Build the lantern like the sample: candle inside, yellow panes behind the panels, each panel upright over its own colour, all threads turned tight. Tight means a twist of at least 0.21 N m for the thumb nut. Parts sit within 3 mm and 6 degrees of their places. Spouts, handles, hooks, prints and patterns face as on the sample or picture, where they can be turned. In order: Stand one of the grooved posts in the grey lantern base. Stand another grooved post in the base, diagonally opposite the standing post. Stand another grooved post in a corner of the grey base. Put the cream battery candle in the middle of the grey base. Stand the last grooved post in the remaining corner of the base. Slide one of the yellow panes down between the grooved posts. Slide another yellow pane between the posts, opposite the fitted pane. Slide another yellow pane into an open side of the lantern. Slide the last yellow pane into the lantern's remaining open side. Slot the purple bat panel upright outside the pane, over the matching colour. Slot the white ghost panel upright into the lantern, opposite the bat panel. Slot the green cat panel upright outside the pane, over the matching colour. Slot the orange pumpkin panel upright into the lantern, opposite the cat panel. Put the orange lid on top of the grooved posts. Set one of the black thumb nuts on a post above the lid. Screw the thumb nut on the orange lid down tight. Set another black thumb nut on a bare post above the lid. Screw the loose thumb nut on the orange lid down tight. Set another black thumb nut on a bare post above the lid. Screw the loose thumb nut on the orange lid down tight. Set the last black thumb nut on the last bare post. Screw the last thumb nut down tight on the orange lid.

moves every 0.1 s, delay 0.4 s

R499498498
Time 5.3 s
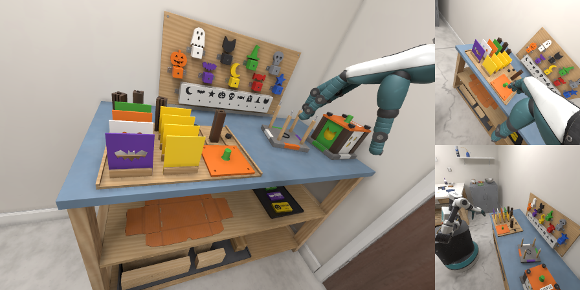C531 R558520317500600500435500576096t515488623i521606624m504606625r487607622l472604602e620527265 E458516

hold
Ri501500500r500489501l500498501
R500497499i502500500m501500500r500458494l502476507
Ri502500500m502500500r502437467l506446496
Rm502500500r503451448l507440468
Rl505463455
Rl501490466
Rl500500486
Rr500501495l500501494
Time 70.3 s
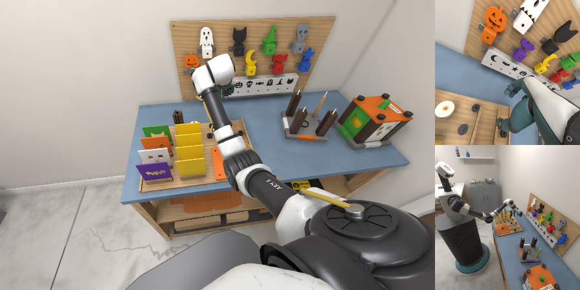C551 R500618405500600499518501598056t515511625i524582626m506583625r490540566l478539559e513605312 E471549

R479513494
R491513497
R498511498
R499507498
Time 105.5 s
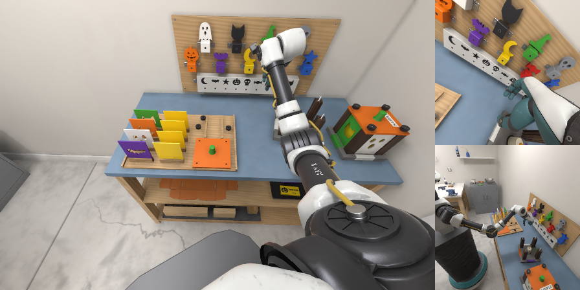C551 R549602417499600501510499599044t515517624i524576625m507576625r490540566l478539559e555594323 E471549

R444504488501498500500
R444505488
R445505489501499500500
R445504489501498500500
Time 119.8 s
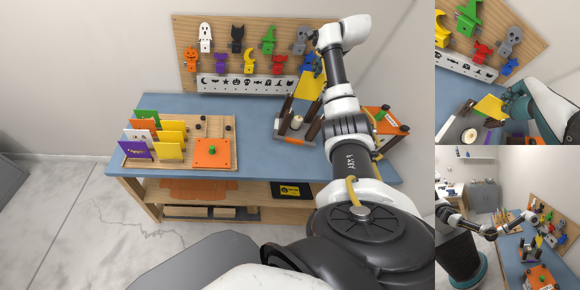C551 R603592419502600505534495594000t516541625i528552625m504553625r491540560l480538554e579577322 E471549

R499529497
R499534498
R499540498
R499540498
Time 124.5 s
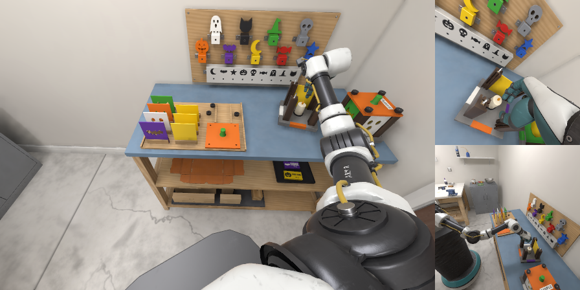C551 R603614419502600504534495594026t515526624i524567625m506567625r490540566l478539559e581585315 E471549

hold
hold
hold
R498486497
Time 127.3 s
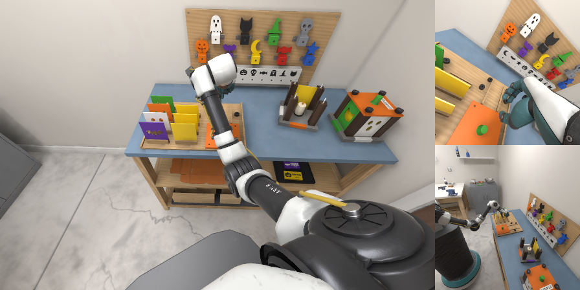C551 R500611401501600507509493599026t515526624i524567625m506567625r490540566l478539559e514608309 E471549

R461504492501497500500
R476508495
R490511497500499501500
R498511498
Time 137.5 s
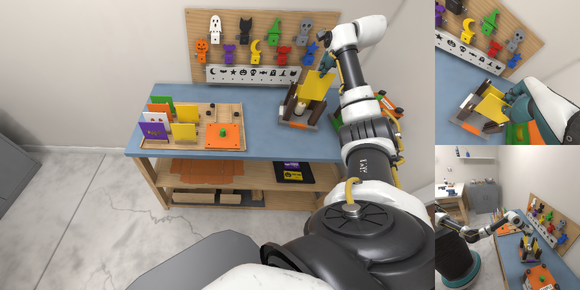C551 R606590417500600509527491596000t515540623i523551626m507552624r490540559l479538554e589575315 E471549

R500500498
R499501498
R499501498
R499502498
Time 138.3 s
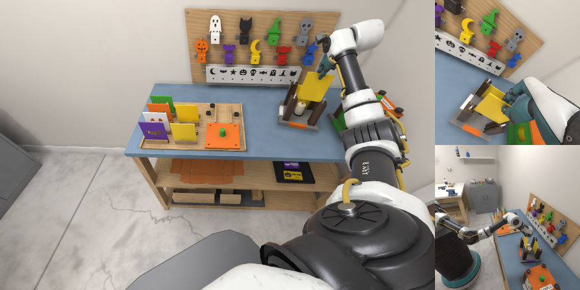C551 R606592417499599510527490596000t515540623i523551626m507552624r490540559l479538554e590576314 E471549

hold
R499507498
R499518498
R500529497499500500500
R500535498
R499539498
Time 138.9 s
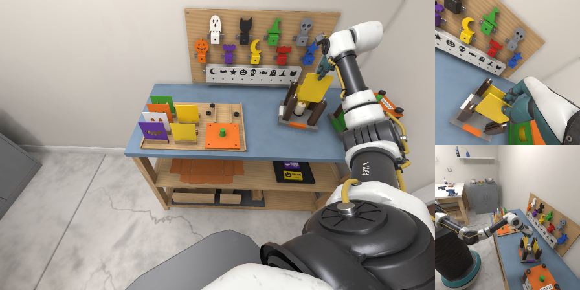C551 R606593417499599510527490596000t515540623i523551626m507552624r490540559l479538554e590577314 E471549

R499541498
R499536498
R499527498
R499519497
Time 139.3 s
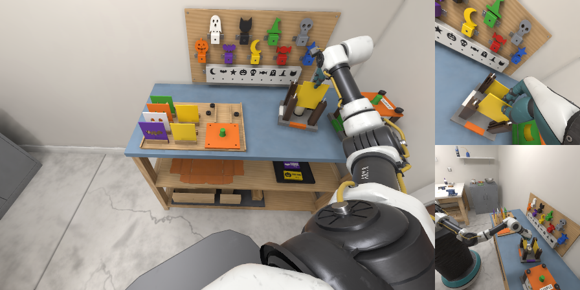C551 R606606417499600509527491596000t515540623i523551626m507552624r490540559l479538554e591581311 E471549

R499511497
R499505497
hold
hold
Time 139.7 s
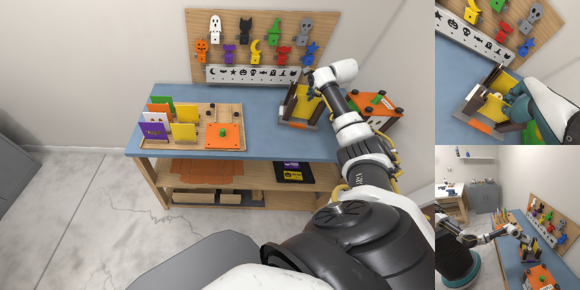C551 R606621417499600509527491596000t515540623i523551626m507552624r490540559l479538554e589586309 E471549

hold
Rt502517493i498490496m499493496
Rt500499500i500499500m500499500
Rt500498500i500502500m500502500
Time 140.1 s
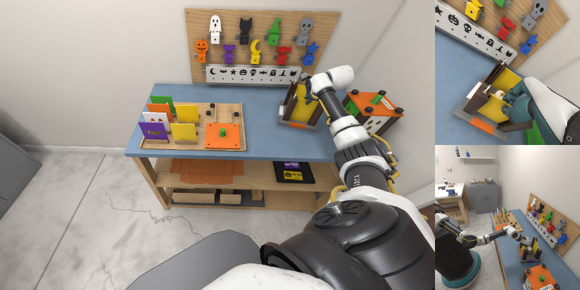C551 R606623417499600510527491596000t515540623i523552626m507552624r490540559l479538554e589587309 E471549

Rt500496500i500506501m500504500
Rt500490500i500512500m500510500r500500502l500500501
Rt500488501i500514499m500514501r500501503l500500503
Rt500492501i500510499m500510501r500501503
Ri501504499r500501503
Rr500501503l500500501
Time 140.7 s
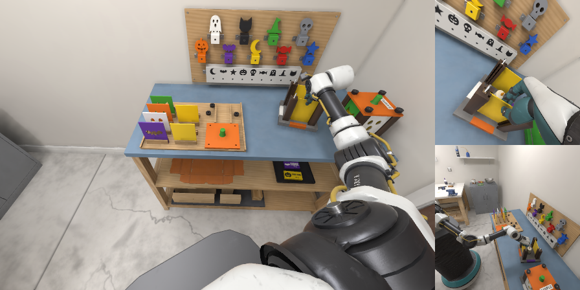C551 R606623417499600509527491596009t515535623i523559627m507558624r490540560l479538554e589587309 E471549

Rr500500502l500500501
R499492498r500500502
R499481498l500501501
R492469498
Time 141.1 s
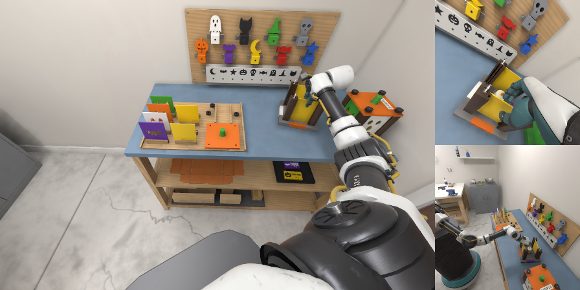C551 R606623417499600509527491596026t515526624i524568625m507568625r490541564l479538557e589587309 E471549

R480461498501499500500l500501501
R465467497500498500500
R452480496500497500500l500501501
R443493496500497500500
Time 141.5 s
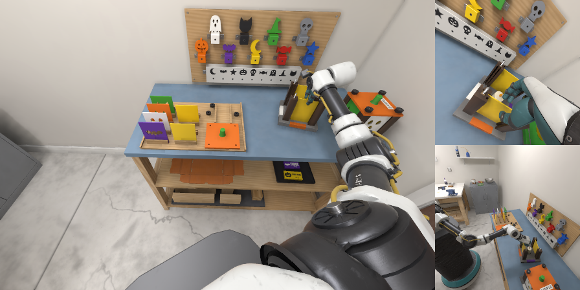C551 R605617417499600509527491596026t515526624i524567625m507568625r490541565l479538558e590585309 E471549

R441499496500496500500
R441500496500496501500
R441500496500497501500
R441501496500497500500
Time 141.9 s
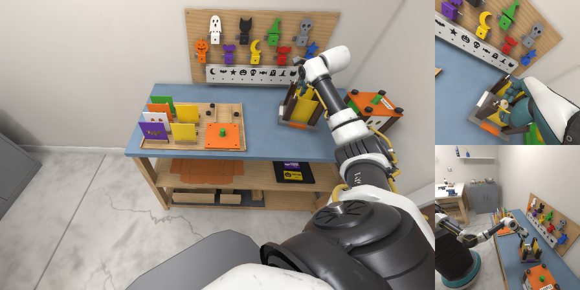C551 R587609416499600510524491597026t515526624i524567625m507568625r490541566l478539559e587588311 E471549

R442501496500497500500
R442500496500496500500
R442500496500496500500
R442500496500497500500
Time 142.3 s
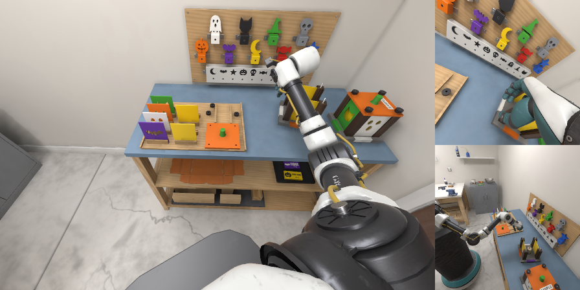C551 R563609415498599510519491598026t515526624i524567625m507568625r490541566l478539559e572598314 E471549

R442501496499497499500
R442500496499497499500
R442500496500497500500
R442500496500497500500
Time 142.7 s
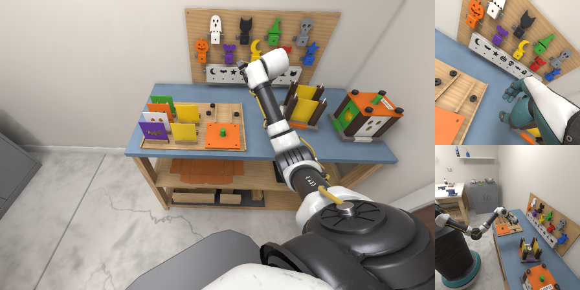C551 R539610414498599510515491598026t515526624i524567625m507568625r490541566l478539559e551604317 E471549

R442501496500496500500
R442500496500496500500
R443501496500497499500
R442500496500497499500
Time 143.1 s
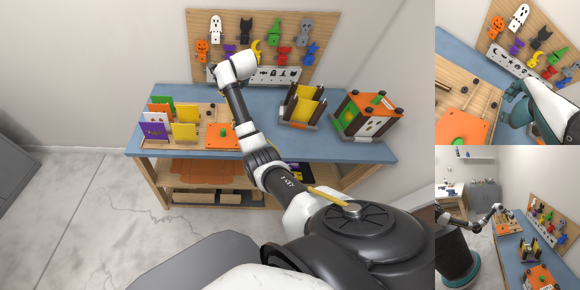C551 R515611413498600509510492599026t515526624i524567625m507568625r490541566l478539559e529605317 E471549

R442500496500497500500
R446500496500497500500
R452501496500497500500
R465504497
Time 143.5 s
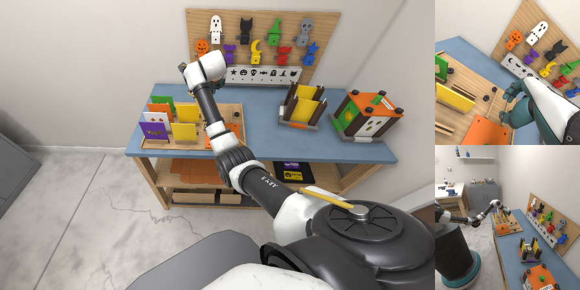C551 R490612412499600508505492600026t515526624i524567625m507568625r490541566l478539559e511601315 E471549

R481509498500499500500
R493512498
R498510498
R499506498
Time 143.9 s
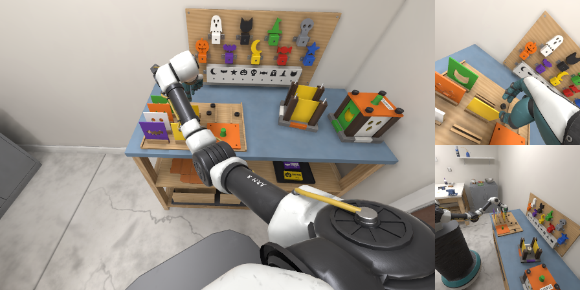C551 R471614411499600508501492600026t515526624i524567625m507568625r490541566l478539559e499594313 E471549

R500502499
R500501499
hold
hold
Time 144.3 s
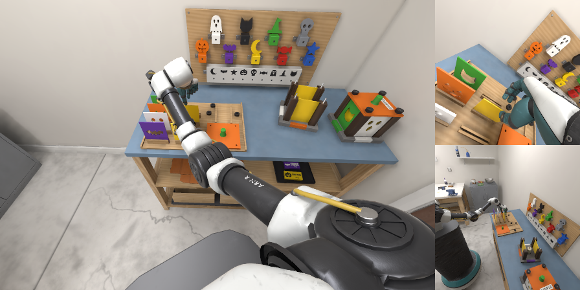C551 R469618411499600507501493600026t515526624i524567625m507568625r490541566l478539559e499595312 E471549

hold
hold
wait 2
R500498499
hold
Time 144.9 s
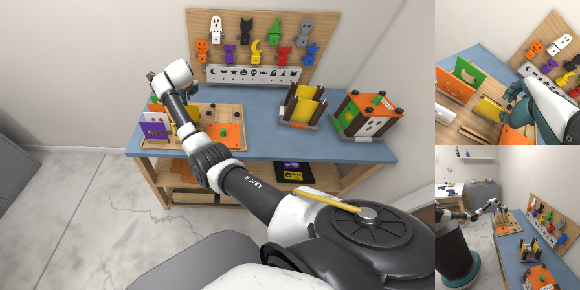C551 R469619411499600507501493600026t515526624i524567625m507568625r490541566l478539559e499595312 E471549

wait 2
R500507499501500500500t500505500i500496500m500495500
R500516499501499499500
R500520499t500505500i500496500m500495500
R499516499t500504500i500495500m500495500
R499509499t500504500m500495500
R500503498t500504500i500495500m500495500
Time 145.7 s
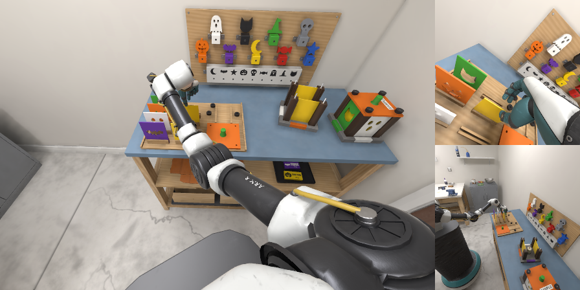C551 R469623411499600508501492600019t515530624i524565625m507564625r490541566l478539559e499597311 E471549

Rt500504500i500495500m500494500
Rt500504500i500495500m500494500
Rt500505500i500495500m500494500
Rt500505500i500495500
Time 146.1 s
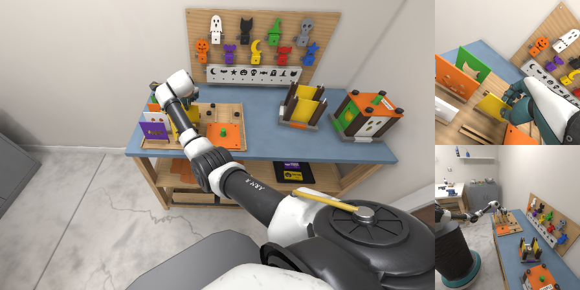C551 R469628411499600508500492600009t515535624i524559625m507558625r490541566l478539559e500598311 E471549

Rt501507498i499497499m499496498
Rt502521491i497492496m498490494r500500498l501500498
Rt504533482i496486492m498484489r500500497
Rt505535480i496484491m498482488l501500497
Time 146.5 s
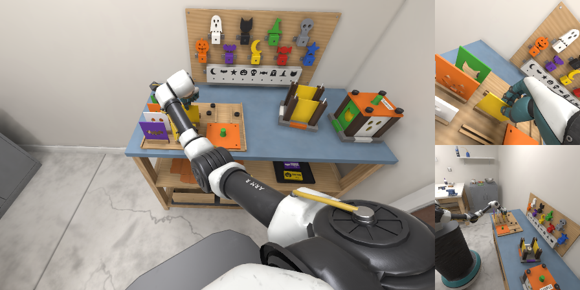C551 R469627411499600508500492600000t515538625i524554626m507553626r490541566l478539559e500598311 E471549

Rt505534481i497483492m499481489r500500497
Rr500500497l500500498
Rm498481489l500500498
Rr500500497l500501498
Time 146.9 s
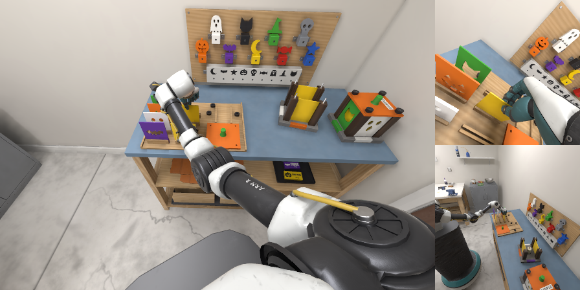C551 R469628411499600508500492600000t515541624i522553624m506552625r490541563l479539557e500598310 E471549

Rl502499499
hold
hold
hold
hold
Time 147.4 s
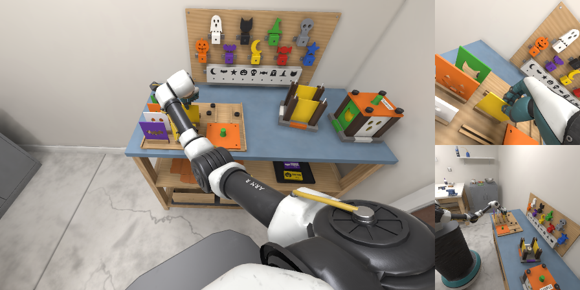C551 R469628411499600508500492600000t515541624i522553625m506552626r491540559l480539554e500598310 E471549

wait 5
R499490498
R499482498
R500474499
R500473498
R500475499
R500481498
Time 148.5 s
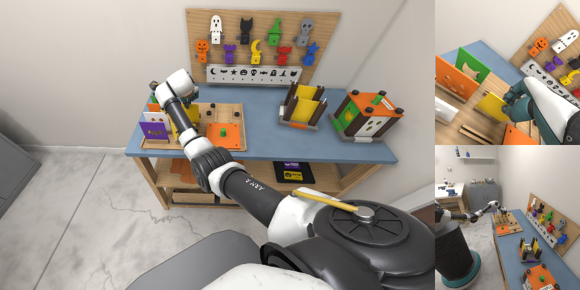C551 R469624411499600508500492600000t515541624i522553625m506552626r491540559l480539554e499597311 E471549

R500489499
hold
hold
hold
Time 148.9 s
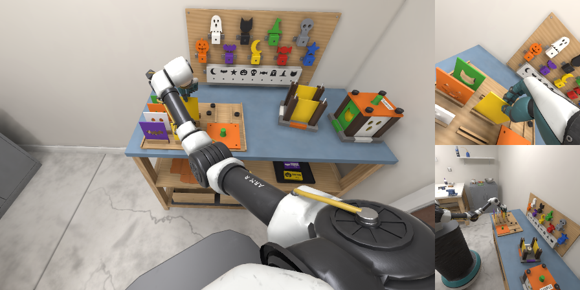C551 R469616411499600508500492600000t515541624i523553625m506552625r491540559l480539554e498594312 E471549

hold
B499496500
B498490500
B497482500
B495475500
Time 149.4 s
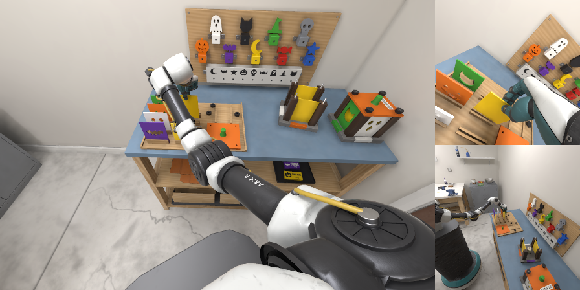C551 R469615411499600508500492600000t515541624i523553625m506552625r491540559l480539554e498594313 E471549

B494468501
B493463501
B492458501
B491455500
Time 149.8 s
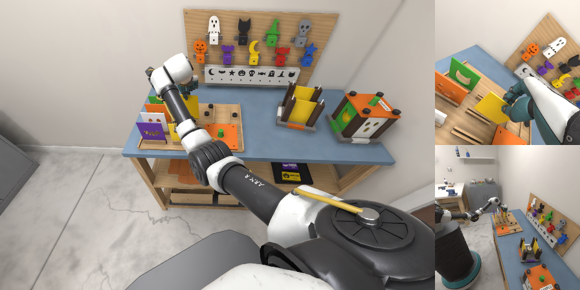C551 R470615411500600508500492600000t515541624i523553625m506552625r491540559l480539554e500594313 E471549

B491451501
B491450501
B490447501
B490449500
